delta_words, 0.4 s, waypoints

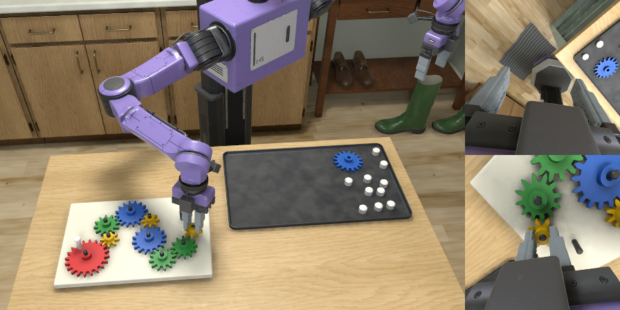R -105 984 795, -6 99 -13, -92 0 38, 22. L 566 788 1205, 0 100 0, -75 0 -66, 94. Base. Camera 1912, 0 68 73, 100 1 0

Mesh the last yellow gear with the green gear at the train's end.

R down 11 away 1 close 22 B500500500
